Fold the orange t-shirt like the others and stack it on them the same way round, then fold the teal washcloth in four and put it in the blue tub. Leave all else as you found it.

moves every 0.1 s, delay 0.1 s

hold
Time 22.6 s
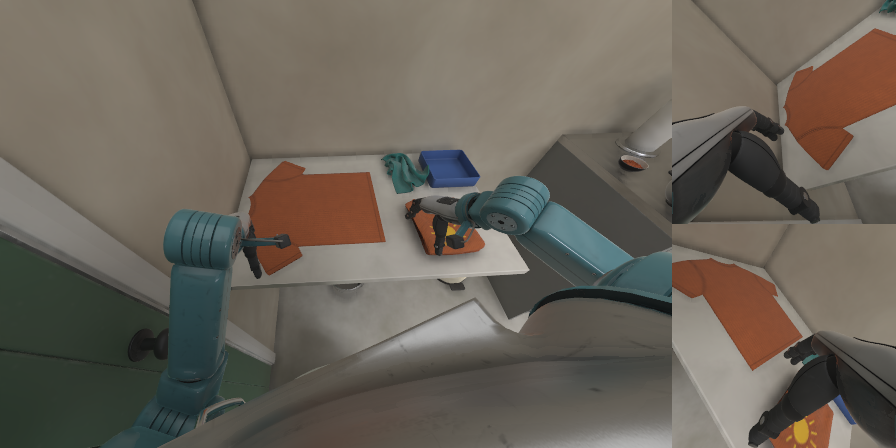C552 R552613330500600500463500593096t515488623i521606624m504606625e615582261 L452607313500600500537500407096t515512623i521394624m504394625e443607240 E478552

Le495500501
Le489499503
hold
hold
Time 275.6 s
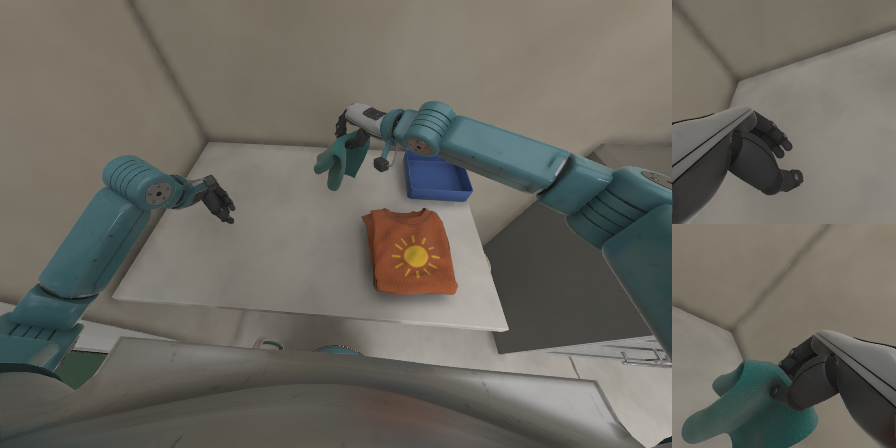C556 R505587370467586539444449565007t514537623i522559625m505560626e592558291 L430616335530595493534482408030t515476624i521431625m504431625e388591256 E505556

R530499511501509501500e512501493
R531498510501510501500e512501492
R530498509500510500500e510503492
R530499509500510500500e509504492
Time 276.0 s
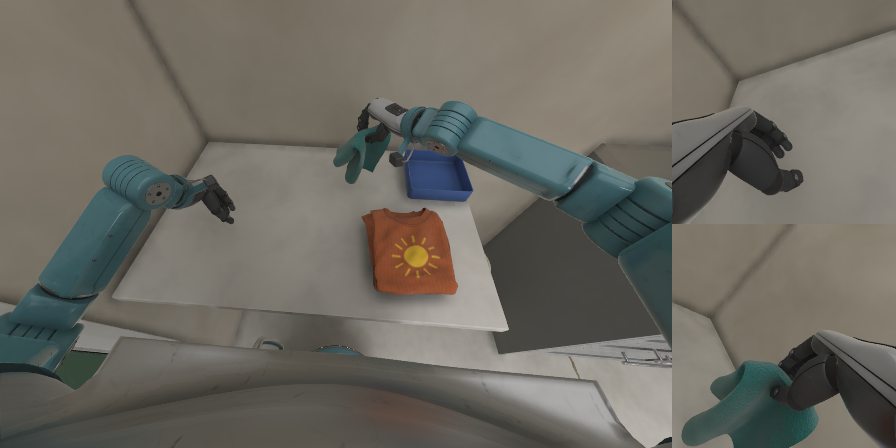C556 R519586375472585544454448572007t514537623i522559625m505560626e597559287 L430616334530595493534482408030t515476624i521431625m504431625e388591256 E505556

R529500509501509500500
R529499508501509500500
R529500507501509500500
R528501506500509500500
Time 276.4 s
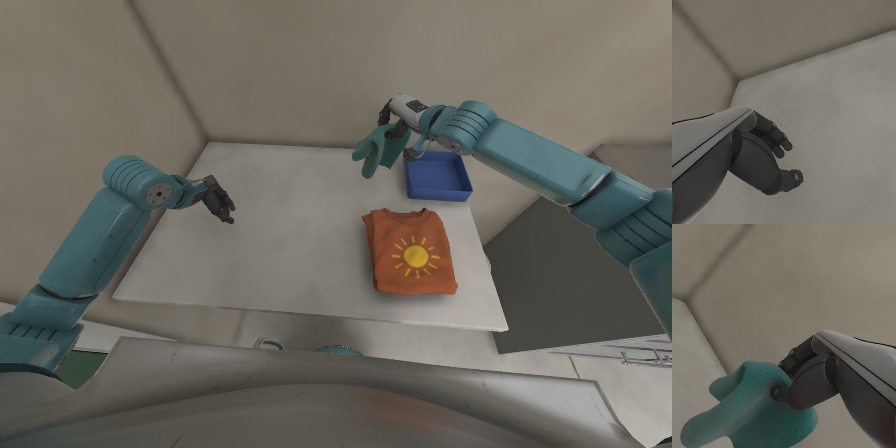C556 R532586379478585548465447577007t513537623i522558625m505560626e601561284 L430616335530595493534482408030t515476624i521431625m504431625e388591256 E505556

R528500506500509500500
R528500506501509500500
R527500506501509500500
R526501506500508500500
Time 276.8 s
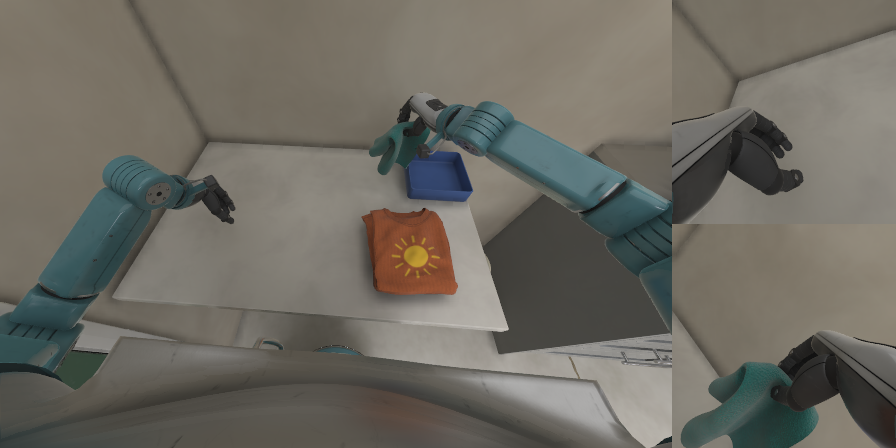C556 R544586381485585551475447581007t513537623i522558625m505560626e604562281 L430616335530595493534482408030t515476624i521431625m504431625e388591256 E505556

R525502505500508500500
R524501505501508500500
R523501504501508500500
R523501504500507500500e505498496
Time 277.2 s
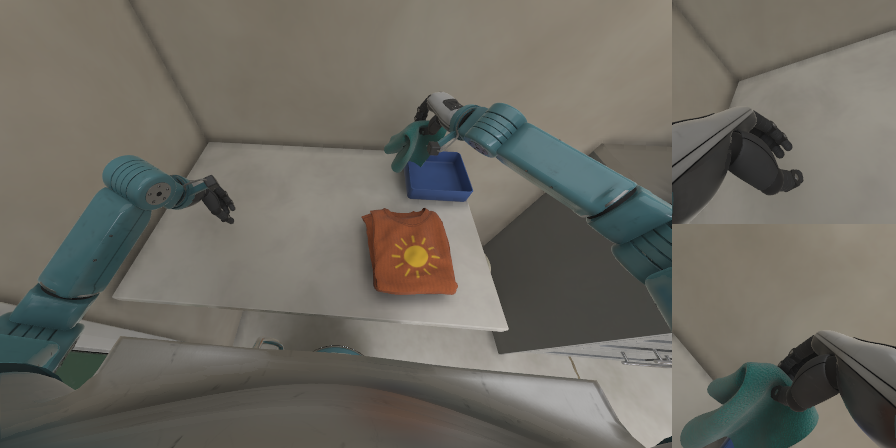C556 R556586384491584553486446583007t512537623i522558625m505560626e606564278 L430616335530595493534482408030t515476624i521431625m504431625e388591256 E505556

R523501504500507500500e505497497
R522501504500507500500
R520502503500506500500
R520501502501506500500
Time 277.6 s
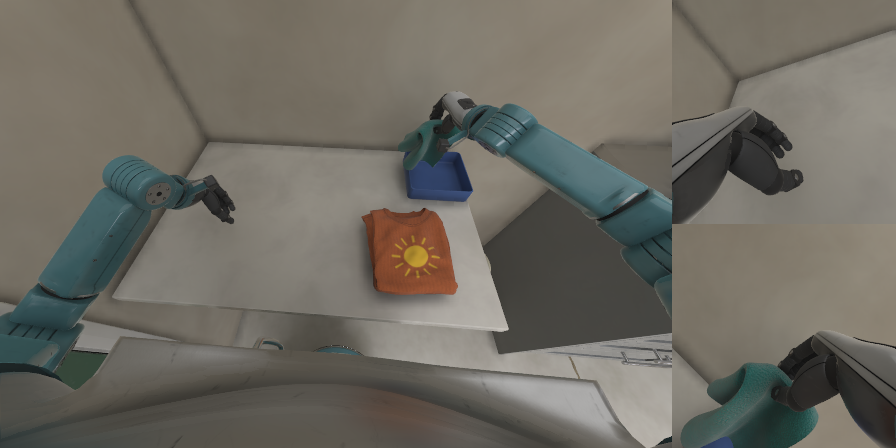C556 R565587385496584553494446584007t512537623i522558625m505560626e608563277 L430616335530595493534482408030t515476624i521431625m504431625e388591256 E505556

R519502502501506500500
R518502502500506500500
R517501502500505500500
R515501502500505500500
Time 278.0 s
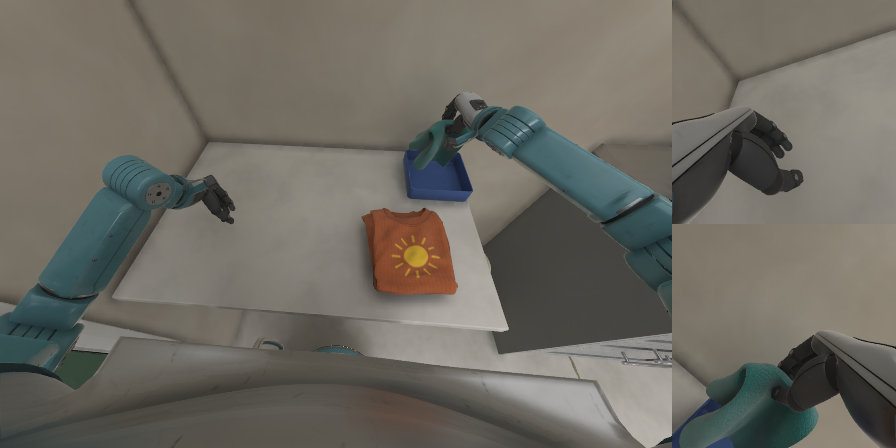C556 R573588386500584554501446584007t512537623i522558625m505560626e609564276 L430616335530595493534482408030t515476624i521431625m504431625e388591256 E505556

R514502502500505500500
R512502501500504500500
R508501501
hold
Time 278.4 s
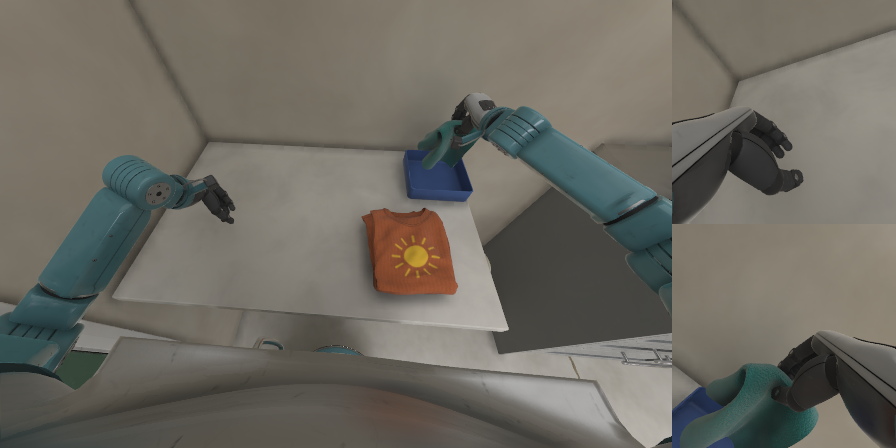C556 R580588387504584554506446584007t512537623i522557625m505560626e609565275 L430616335530595493534482408030t515476624i521431625m504431625e388591256 E505556

R500499500
hold
hold
hold
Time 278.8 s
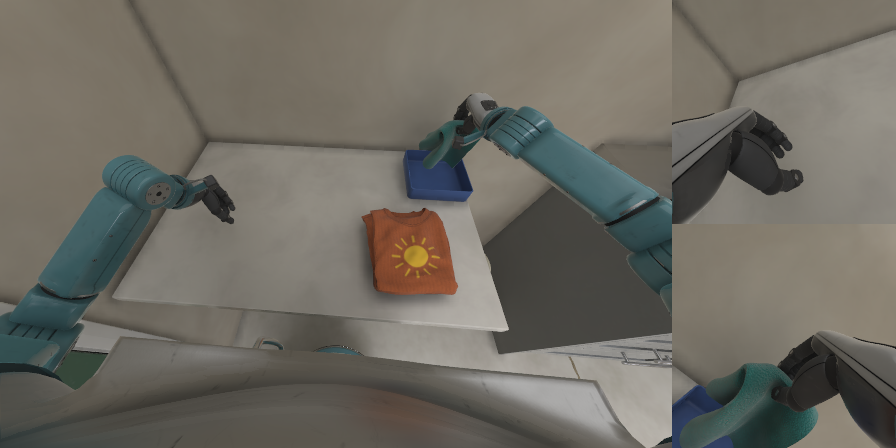C556 R580588387504584554507446584007t512537623i522557625m505560626e609564275 L430616335530595493534482408030t515476624i521431625m504431625e388591256 E505556

hold
hold
hold
hold
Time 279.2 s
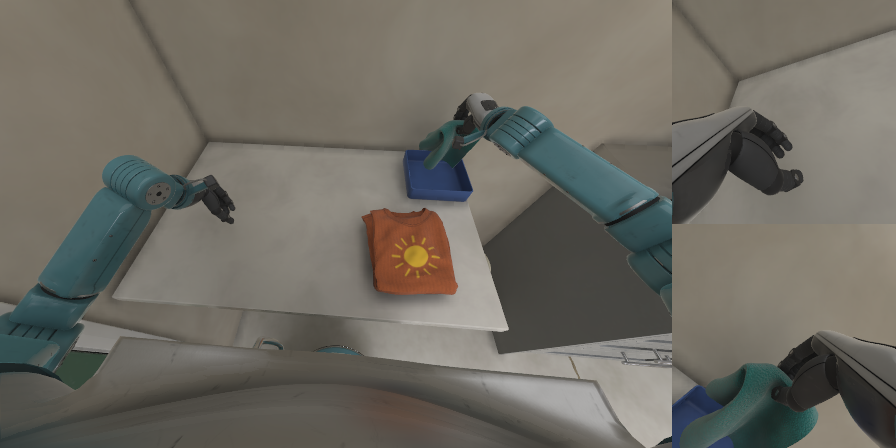C556 R580588387504584554507446584007t512537623i522557625m505560626e609564275 L430616335530595493534482408030t515476624i521431625m504431625e388591256 E505556

hold
hold
hold
hold
R501500504
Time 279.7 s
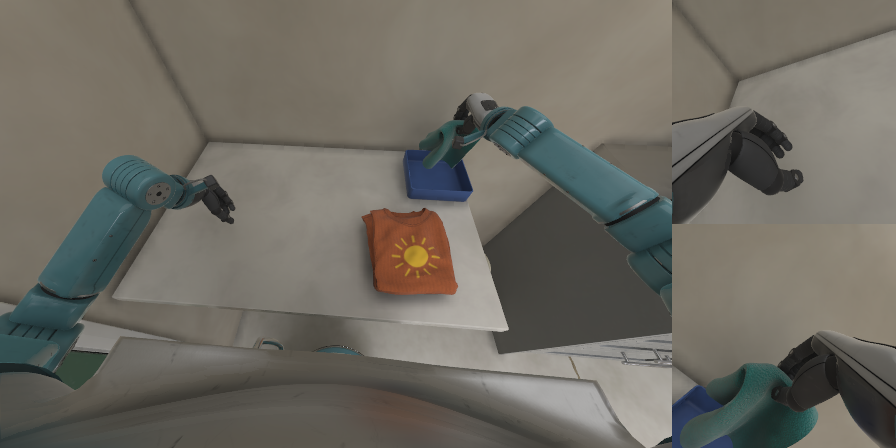C556 R580588387504584554507446584007t512537623i522557625m505560626e609564275 L430616335530595493534482408030t515476624i521431625m504431625e388591256 E505556

R501500507
R501500509
R502501510
R503502511
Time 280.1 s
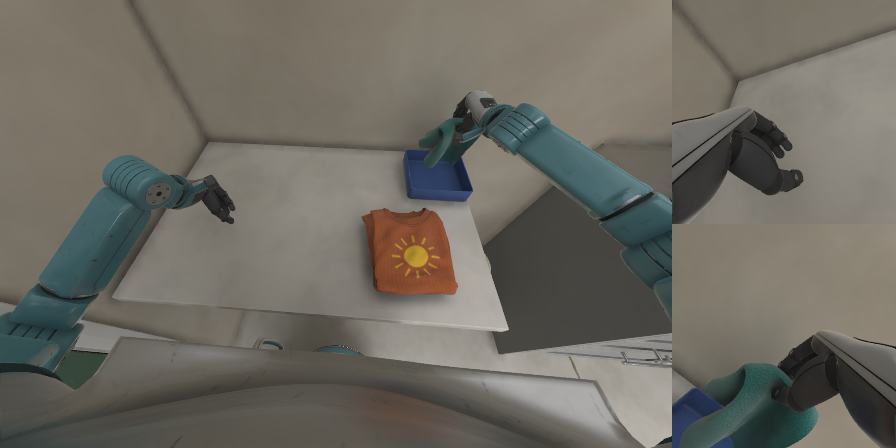C556 R581588390504584554507446584007t512537623i522557625m505560626e608564277 L430616335530595493534482408030t515476624i521431625m504431625e388591256 E505556

R502503511
R502504511
R502504511
R501505510
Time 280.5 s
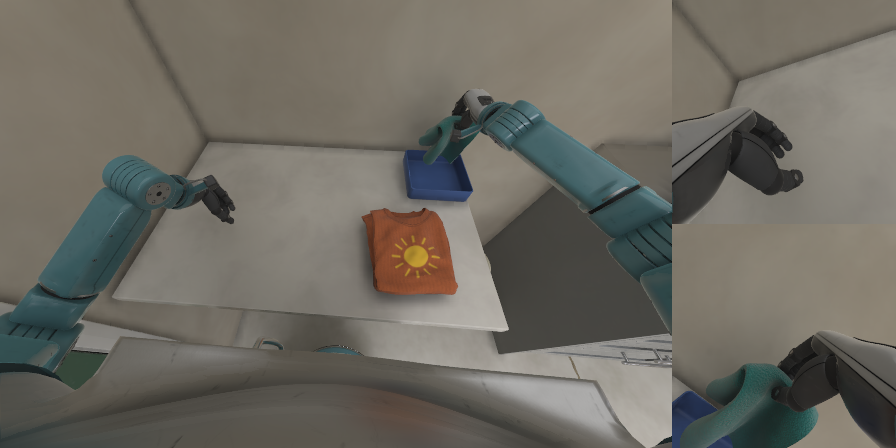C556 R582590395504584554507446584007t512537623i522557625m505560626e605564280 L430616335530595493534482408030t515476624i521431625m504431625e388591256 E505556

R501505509
R501507509
R501508508
R500511507
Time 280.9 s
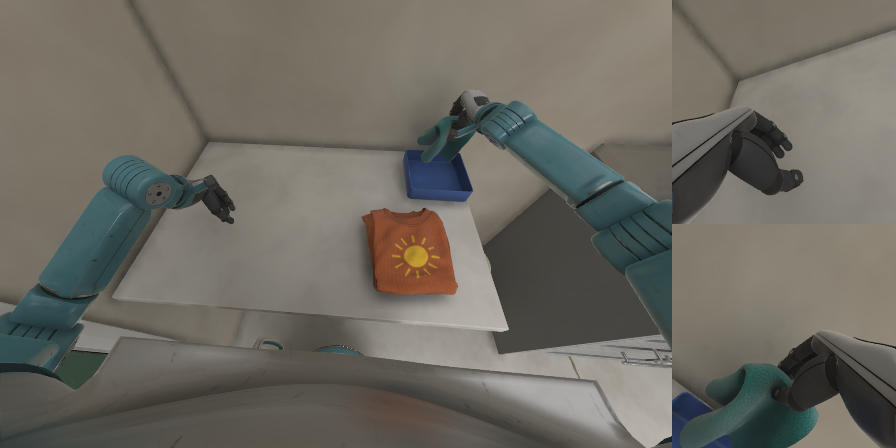C556 R582593399504584554507446584007t512537623i522557625m505560626e601564283 L430616335530595493534482408030t515476624i521431625m504431625e388591256 E505556

R501513507
R501515506
R501516504
R500514500501501500500e497506499
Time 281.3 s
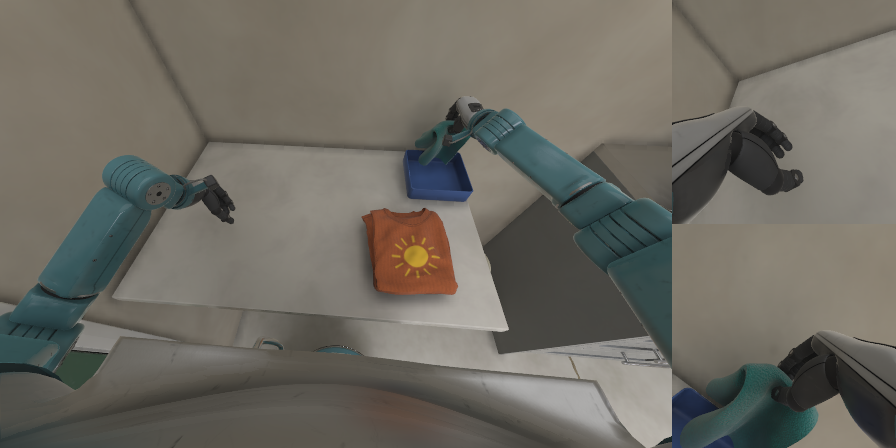C556 R582599402504584554507446584007t512537623i522557625m505560626e597566285 L430616335530595493534482408030t515476624i521431625m504431625e388591256 E505556

R500512496502501500500e501507495
R499509490502500500500e505511490
R499508486503500500500e508513486
R499508485503500500500e509514485
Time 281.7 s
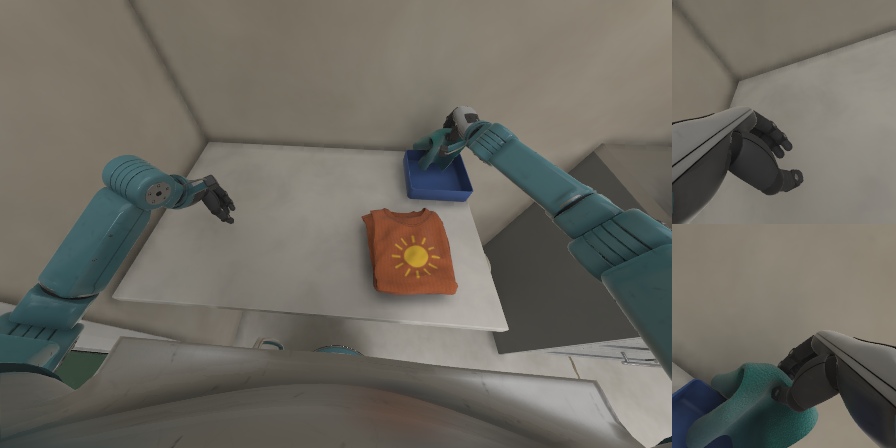C556 R582603399505583556507444583007t512537623i522557625m505560626e597569283 L430616335530595493534482408030t515476624i521431625m504431625e388591256 E505556

R499507486503500500500
R499506486502500500500
R499506487502500499500
R499506488502500499500
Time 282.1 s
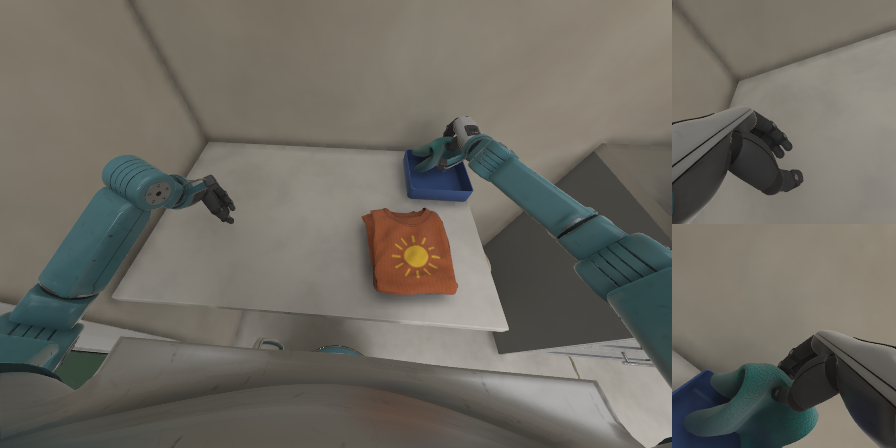C556 R582606392505580559507440580007t512537623i522557625m505560626e601575275 L430615334530595493534482408030t515476624i521431625m504431625e388591256 E505556

R499506490502500500500
R499507492503500500500
R500508493
R499508495502500500500
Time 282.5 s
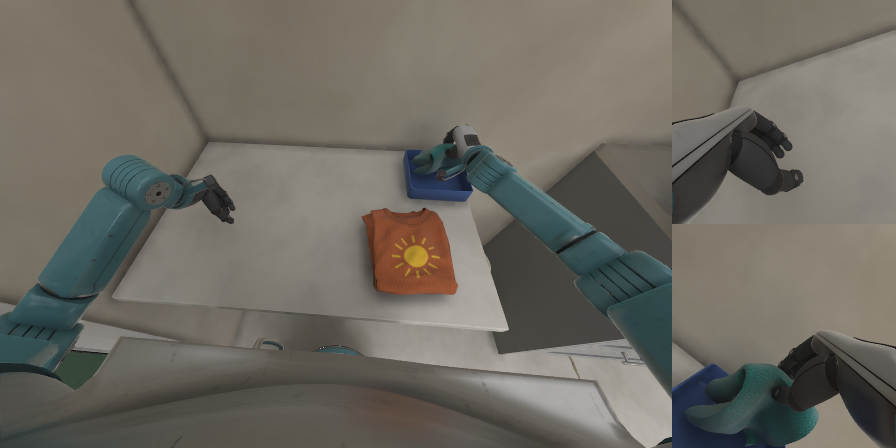C556 R581609389505578562506438578007t512537623i522558625m505560626e602580271 L430615334530595493534482408030t515476624i521431625m504431625e388591256 E505556

R500507496502500500500
R499508496
R500507497501500500500
R500505498501500500500
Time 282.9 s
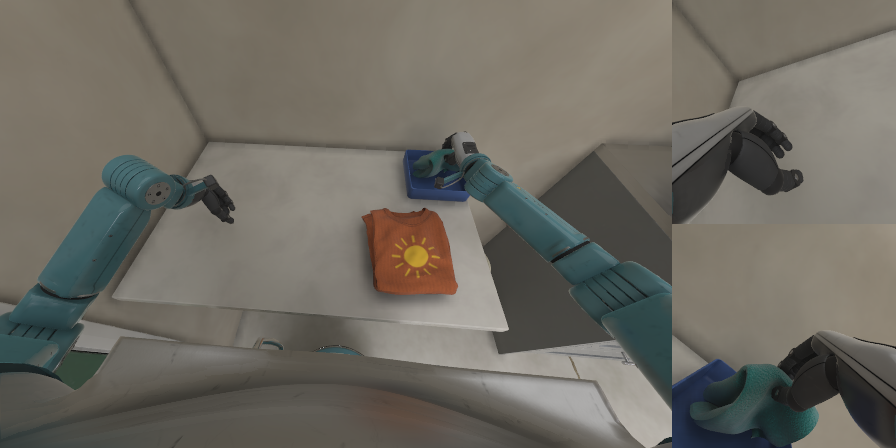C556 R581612387505577563506436577007t512537623i522558625m505560626e601583269 L430615334530595493534482408030t515476624i521431625m504431625e388591256 E505556

hold
hold
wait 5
R500496502
R500493504499500500500
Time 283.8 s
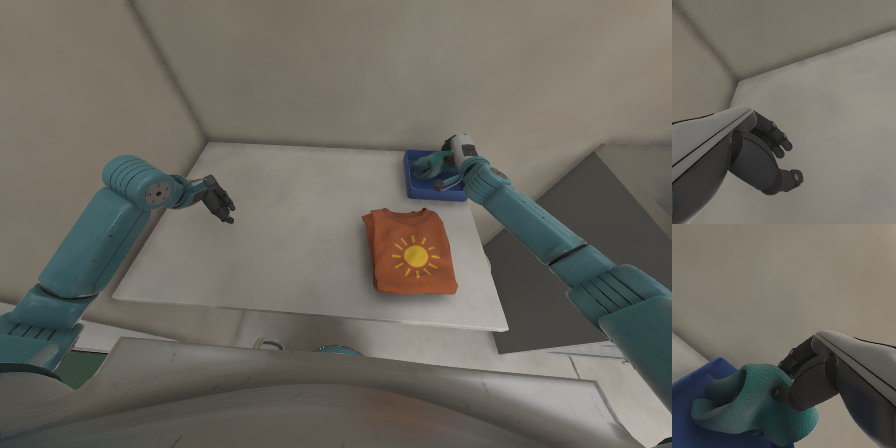C556 R581613387505577564506436577007t512537623i522558625m505560626e601583269 L430615334530595493534482408030t515476624i521431625m504431625e388591256 E505556

R500491506
R501490506499500500500
R501489507498500501500
R501489508
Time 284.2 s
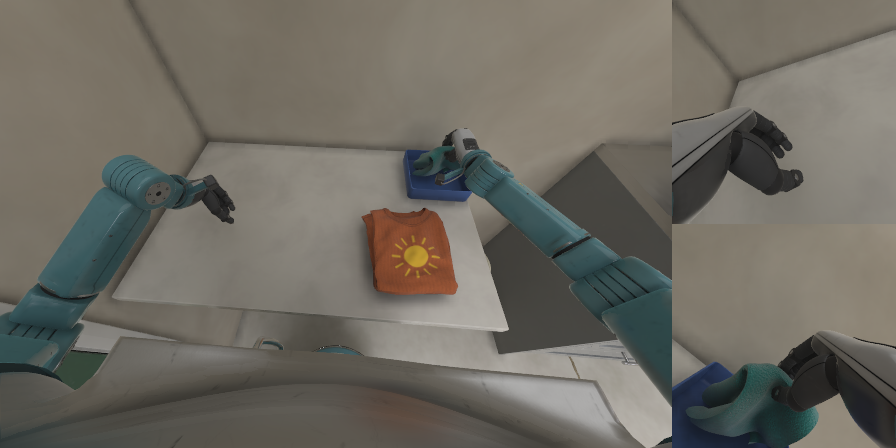C556 R581609389505578563506437577007t512537623i522558625m505560626e601580271 L430615334530595493534482408030t515476624i521431625m504431625e388591256 E505556

R500488510498500500500
R500488511498500500500
R501488512498500500500
R501489513498500500500
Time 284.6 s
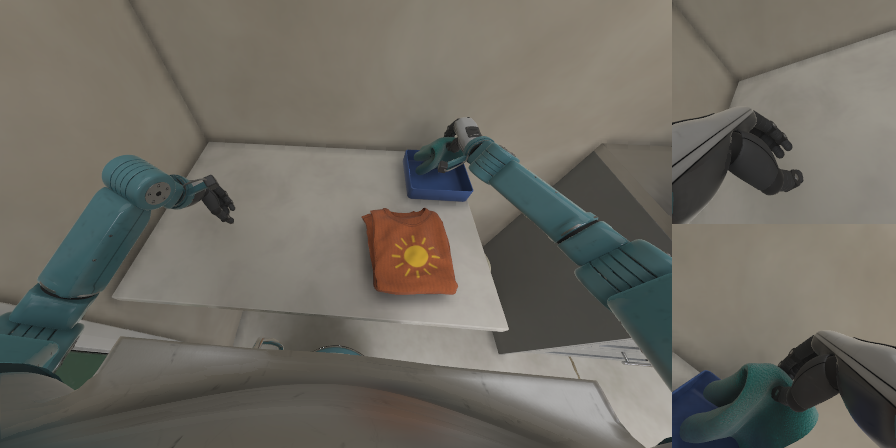C556 R582604393505580560507440579007t512537623i522558625m505560626e601575276 L430615334530595493534482408030t515476624i521431625m504431625e388591256 E505556

R501488514
R501490515498500500500
R501493516
R501496517498500500500
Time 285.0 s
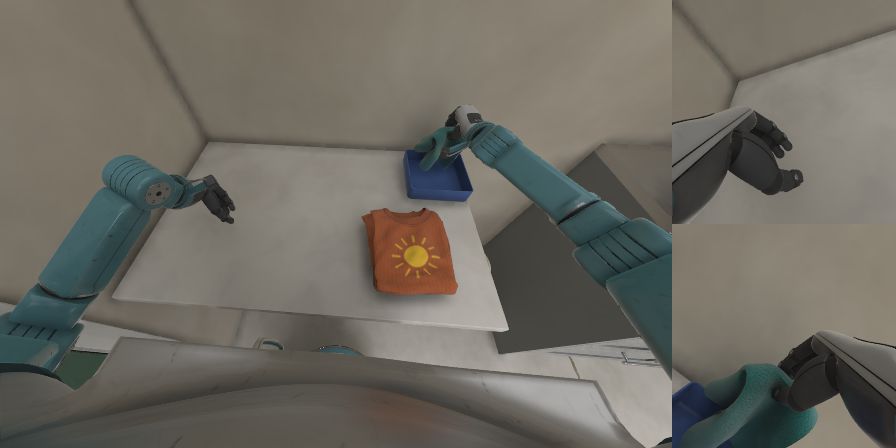C556 R582600399505581558506442581007t512537623i522557625m505560626e599570281 L430615334530595493534482408030t515476624i521431625m504431625e388591256 E505556

R501499518498500500500
R502500519498500500500
R501502515498500501500
R501502511
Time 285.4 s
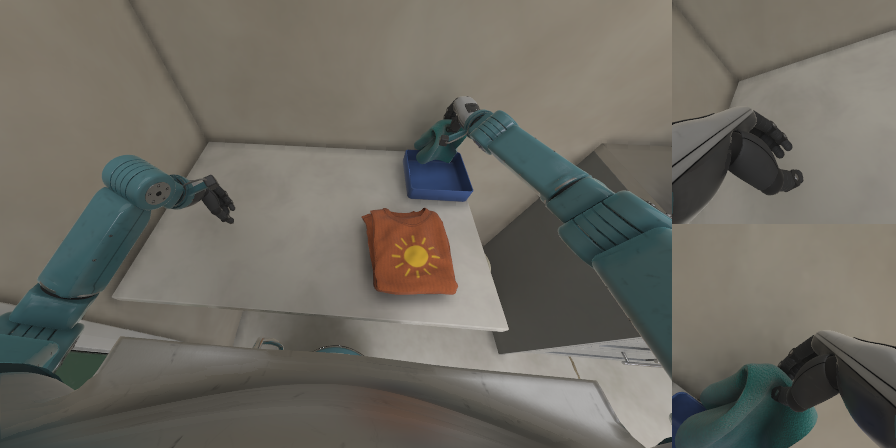C556 R583599407504583555506445583007t512537623i522557625m505560626e590563290 L430615334530595493534482408030t515476624i521431625m504431625e388591256 E505556

R501504506499501500500
R501507503
R501510501
R500511499
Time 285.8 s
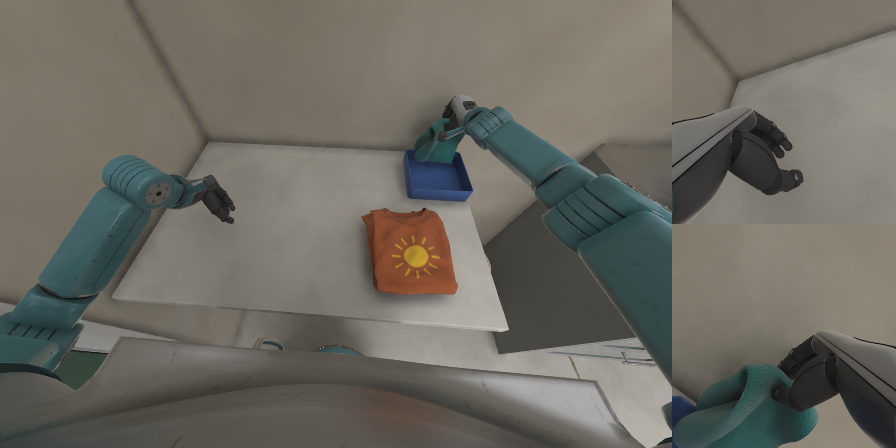C556 R583601410504584554507446584007t512537623i522557625m505560626e587562292 L430615334530595493534482408030t515476624i521431625m504431625e388591256 E505556

R499507496
R499503492
R500500489
R500501488
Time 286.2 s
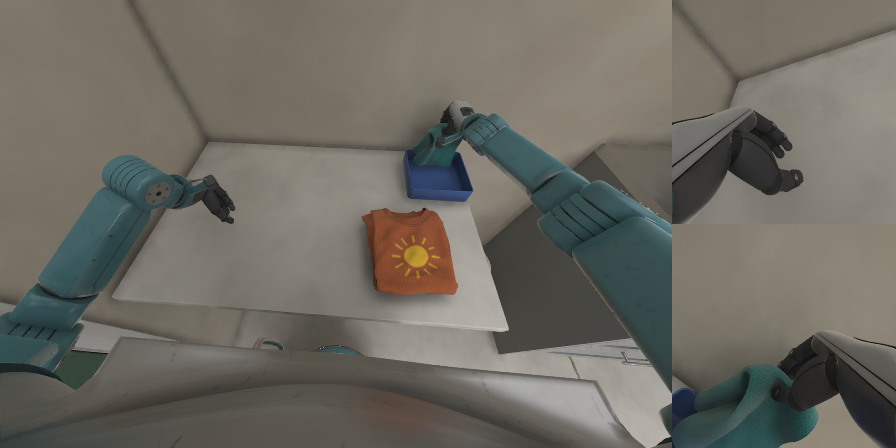C556 R583604408504584554507446584007t512537623i522557625m505560626e587565291 L430615334530595493534482408030t515476624i521431625m504431625e388591256 E505556

R499501487e517505488
R499501485e517505487
R499503483
R499504483
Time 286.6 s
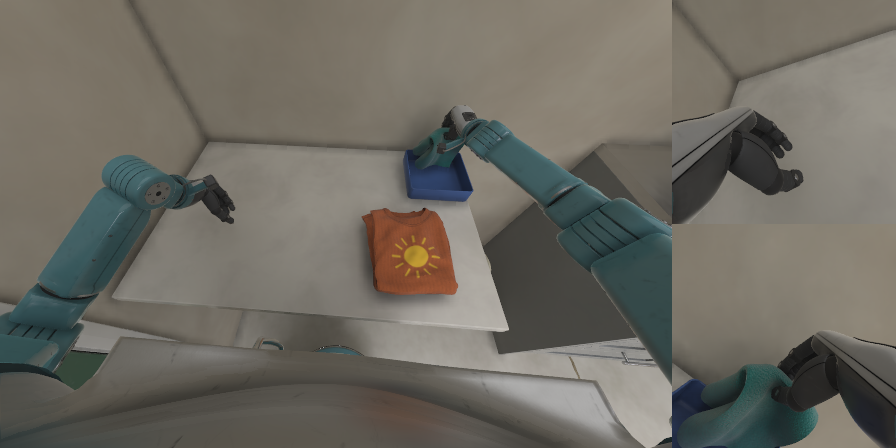C556 R583604402505584554507446584007t512537623i522557625m505560626e594568285 L430615334530595493534482408030t515476624i521431625m504431625e388591256 E505556

R498505482501500500500
R498506482
R498507482501500500500
R499507483
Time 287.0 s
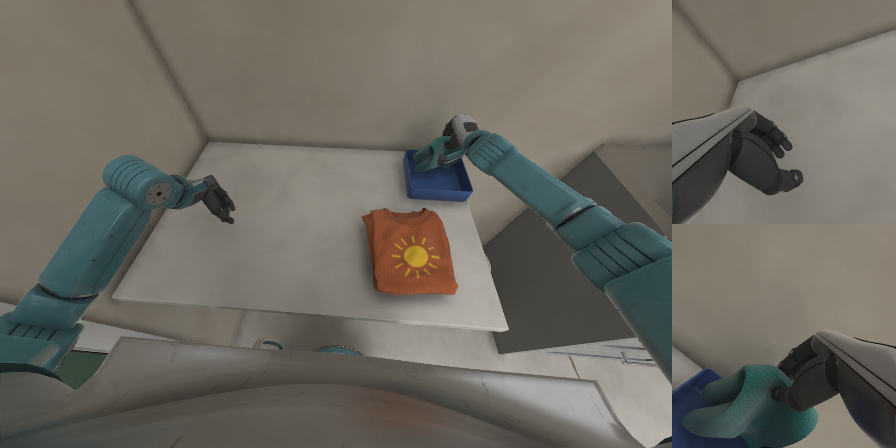C556 R582606395505583555507445583007t512537623i522557625m505560626e600573279 L430616335530595493534482408030t515476624i521431625m504431625e388591256 E505556

R499508483501500500500
R498508484
R499508485501500500500
R499508486502500500500
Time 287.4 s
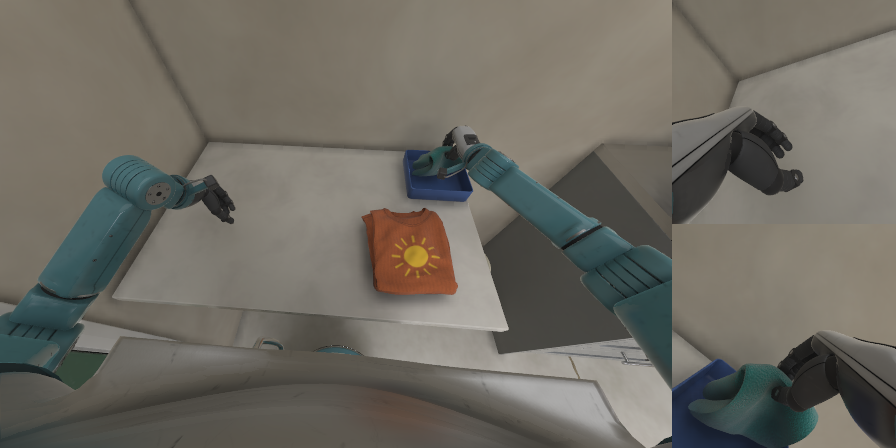C556 R581610388505583556507444582007t512537623i522557625m505560626e603577272 L430616335530595493534482408030t515476624i521431625m504431625e388591256 E505556

R499508488
R499507489501500500500
R499507491
R500507492501500500500
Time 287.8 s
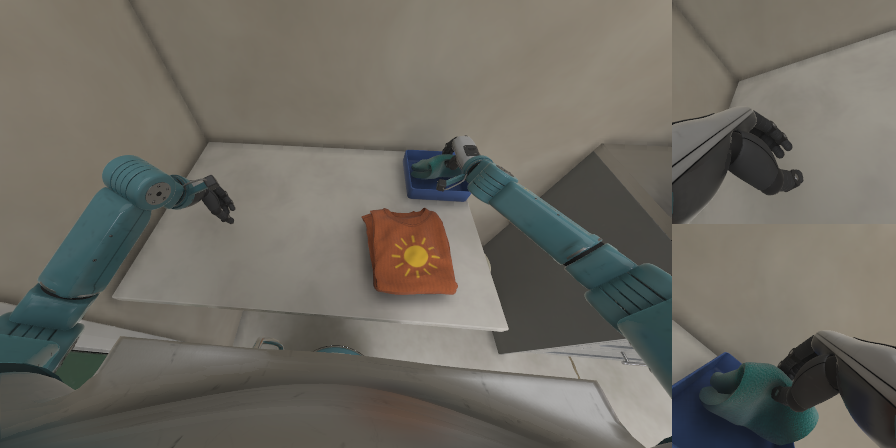C556 R581613382505581558507442581007t512537623i522557625m505560626e605580267 L430616335530595493534482408030t515476624i521431625m504431625e388591256 E505556

hold
hold
R499500500
hold
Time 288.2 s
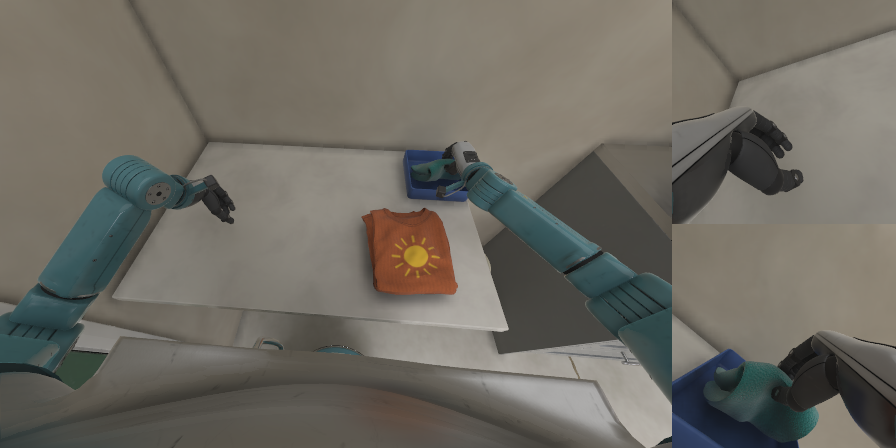C556 R581614380505581559507441581007t512537623i522557625m505560626e605582265 L430616335530595493534482408030t515476624i521431625m504431625e388591256 E505556

hold
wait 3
R501502501
R501504502
R501506502
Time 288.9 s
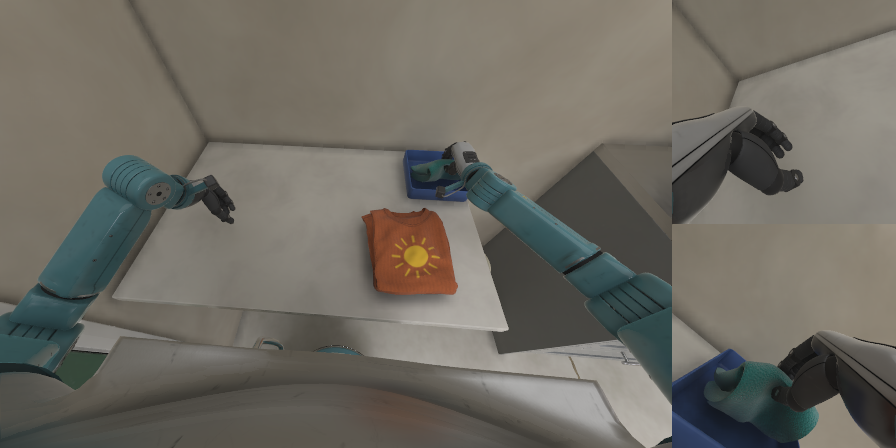C556 R581615380505581559507441581007t512537623i522557625m505560626e605582265 L430616335530595493534482408030t515476624i521431625m504431625e388591256 E505556

R501507502
R501508502
R501509502e497500503
R501509503e497501503
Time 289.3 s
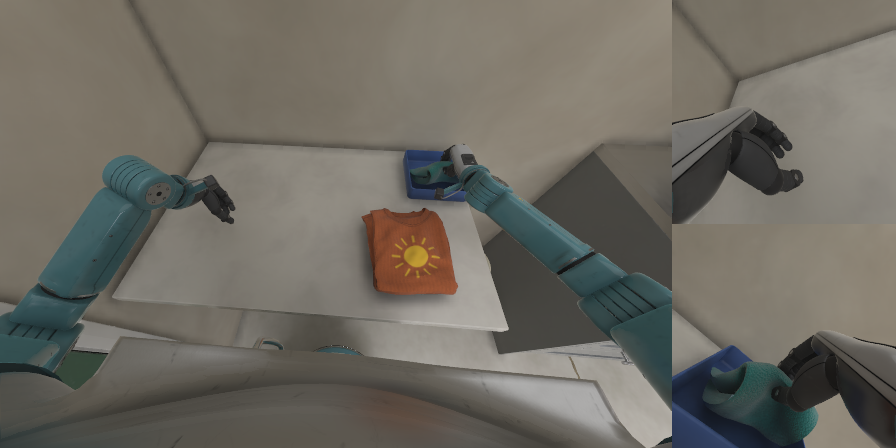C556 R581618381505581558507441581007t512537623i522557625m505560626e603583266 L430616335530595493534482408030t515476624i521431625m504431625e388591256 E505556

R501509503
R501509503
R501507502
R501507502
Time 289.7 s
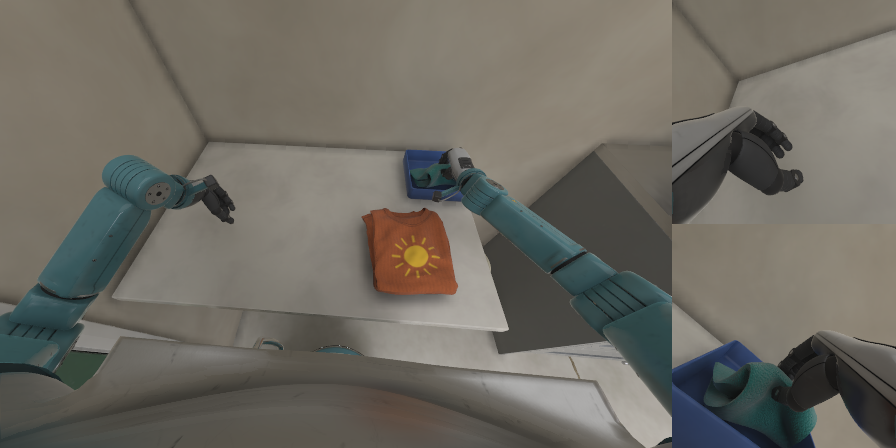C556 R582622382505581559507441581007t512537623i522557625m505560626e602584267 L430616334530595493534482408030t515476624i521431625m504431625e388591256 E505556

R500505502
R501503501
hold
hold
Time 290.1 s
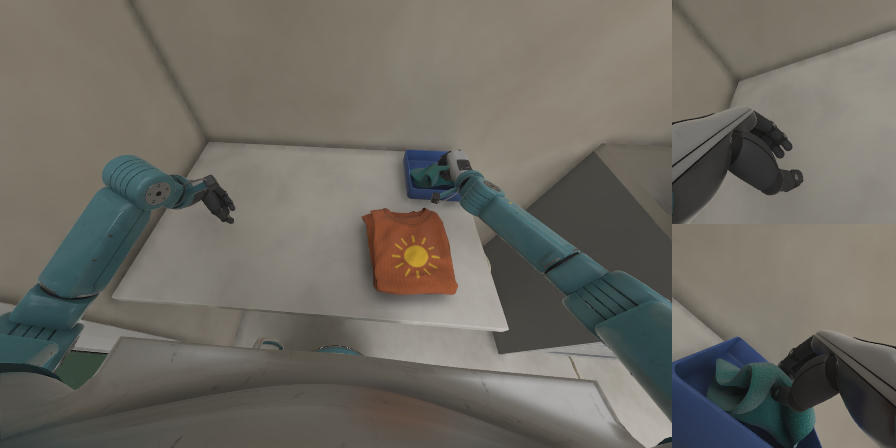C556 R582624383505581558507441581007t512537623i522557625m505560626e600585267 L430616334530595493534482408030t515476624i521431625m504431625e388591256 E505556

R500500500
hold
R500496500
R500492500
R501488501
R501488501
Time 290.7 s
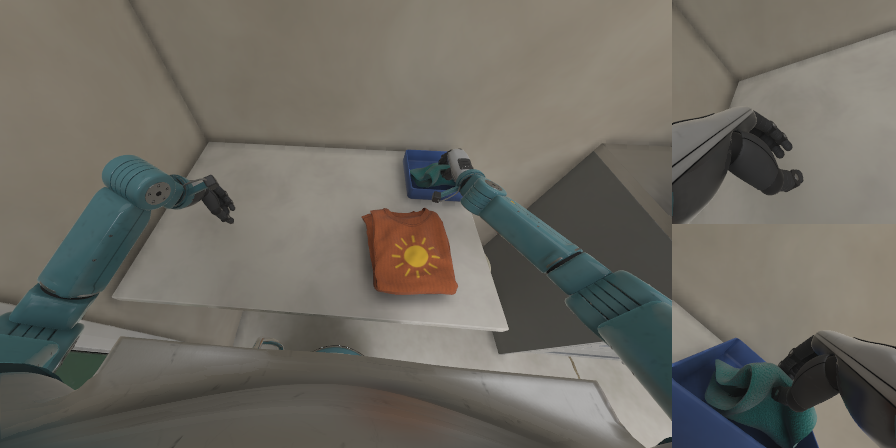C556 R582622383505581559507441581007t512537623i522557625m505560626e601585267 L430616334530595493534482408030t515476624i521431625m504431625e388591256 E505556

R500486501
R500486501
R500485501
R500485502
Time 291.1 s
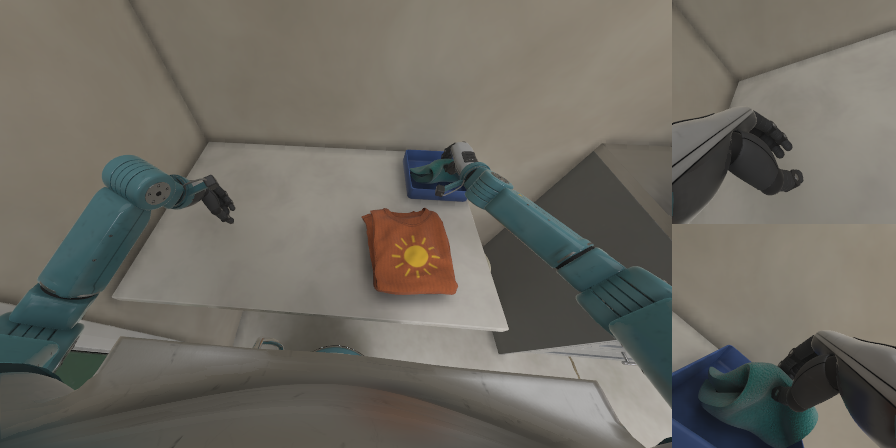C556 R582617383505581558507441581007t512537623i522557625m505560626e603582268 L430616334530595493534482408030t515476624i521431625m504431625e388591256 E505556

R501484505
R502484507499500500500
R502483510
R502484513
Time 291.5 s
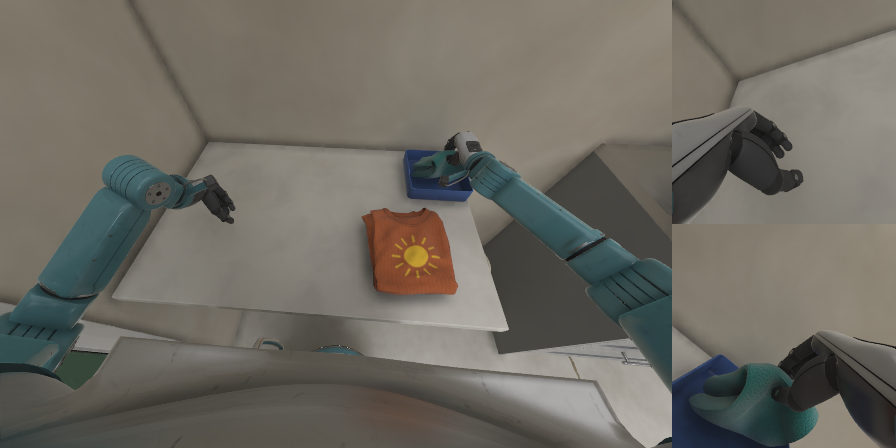C556 R583610385505581558507442581007t512537623i522557625m505560626e605578270 L430616334530595493534482408030t515476624i521431625m504431625e388591256 E505556

R501485515
R502486515499500500500
R502487516
R501488516
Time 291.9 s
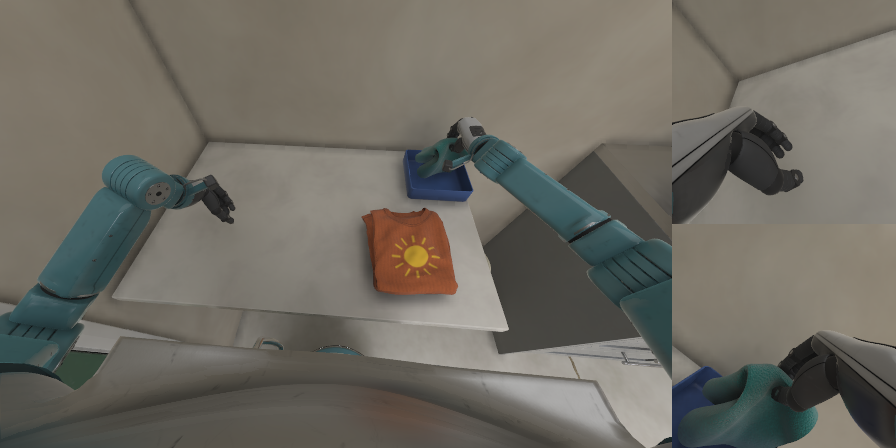C556 R583603391505582557507443582007t512537623i522557625m505560626e604573275 L430616334530595493534482408030t515476624i521431625m504431625e388591256 E505556

R501490516499500500500
R502491517
R501493517e490486515
R501495516e489487515
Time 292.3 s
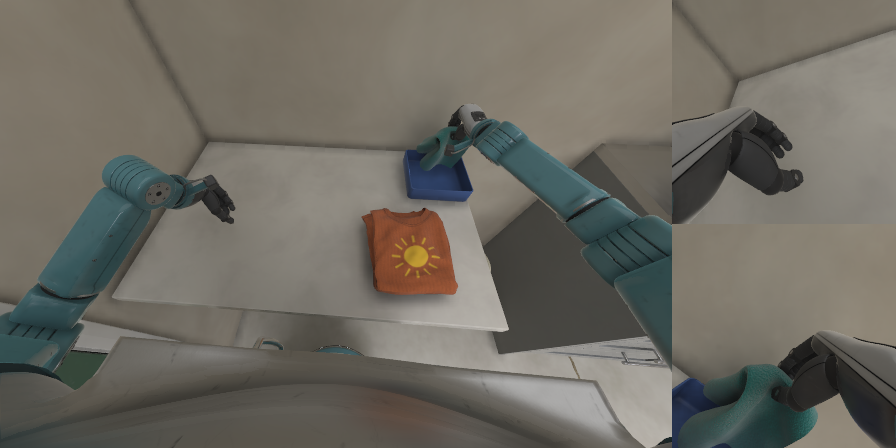C556 R584599398505583556507444582007t512537623i522557625m505560626e600569281 L430616334530595493534482408030t515476624i521431625m504431625e388591256 E505556

R501497516499500500500e487489514
R501500515
R501501513499500500500
R501501512
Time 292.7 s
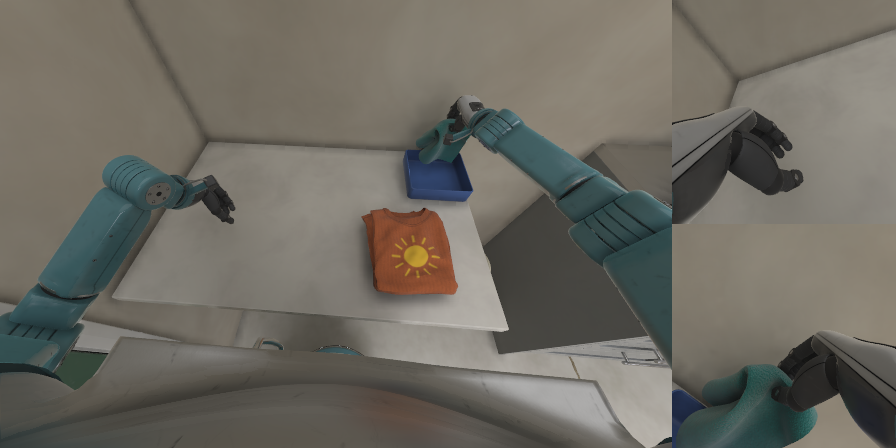C556 R584598406504583555507445583007t512537623i522557625m505560626e593563289 L430616334530595493534482408030t515476624i521431625m504431625e388591256 E505556

R501501511
R501501509499500500500
R501501505
R500500502
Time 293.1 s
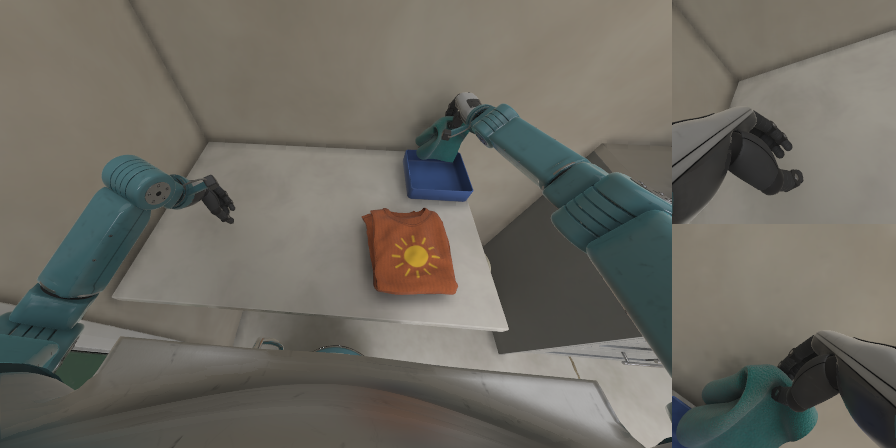C556 R585599409504584554506446584007t512537623i522557625m505560626e588560292 L430615334530595493534482408030t515476624i521431625m504431625e388591256 E505556

hold
hold
R500500500
hold
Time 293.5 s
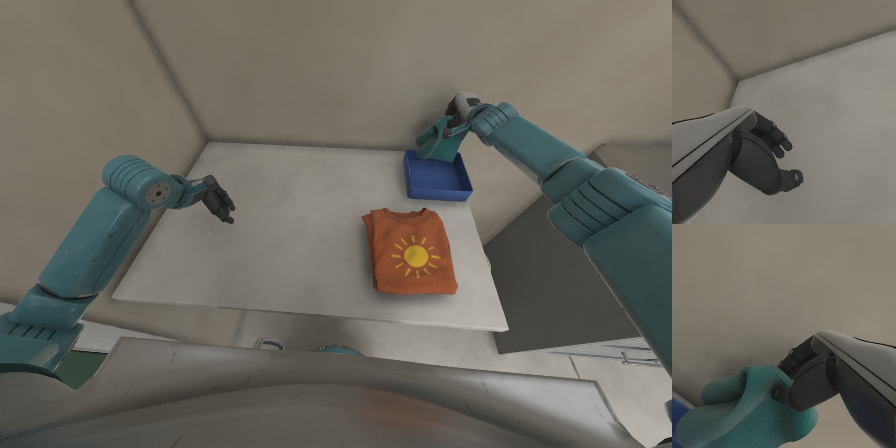C556 R585599410504584554506446584007t512537623i522557625m505560626e587560293 L430615334530595493534482408030t515476624i521431625m504431625e388591256 E505556

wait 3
R500503499
R499506498
R499507497
R499508496
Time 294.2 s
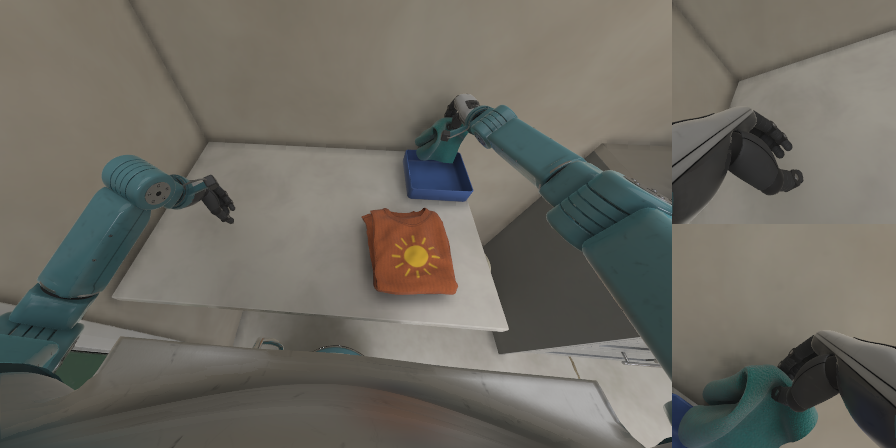C556 R585600409504584554506446584007t512537623i522557625m505560626e587561292 L430615334530595493534482408030t515476624i521431625m504431625e388591256 E505556

R500508494
R500508493
R500508491501500500500
R498508489
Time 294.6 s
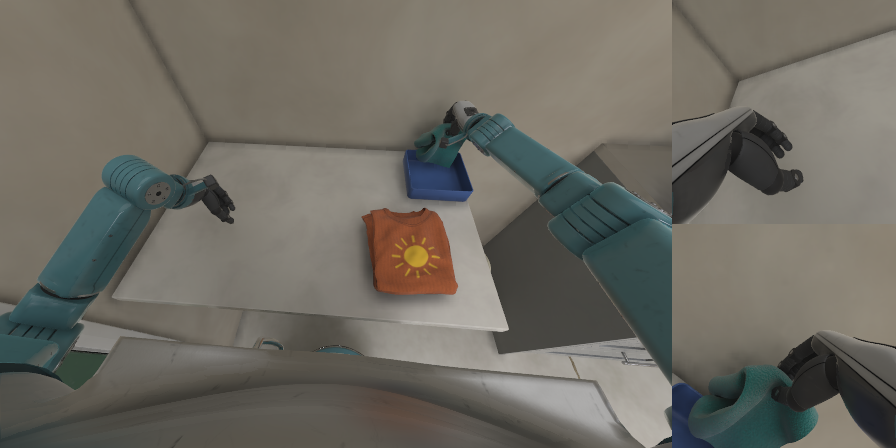C556 R585604407504584554506446584007t512537623i522557625m505560626e589564290 L430615334530595493534482408030t515476624i521431625m504431625e388591256 E505556

R499507488501501500500
R499506488
R500508488501500500500
R499509488
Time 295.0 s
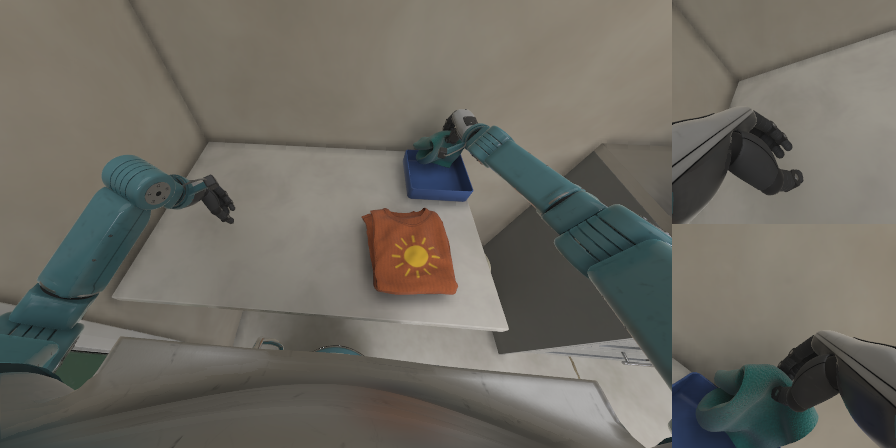C556 R584607402505583555507444583007t512537623i522557625m505560626e594569285 L430615334530595493534482408030t515476624i521431625m504431625e388591256 E505556

R499509489
R499507490501500500500
R499507490
R499507490
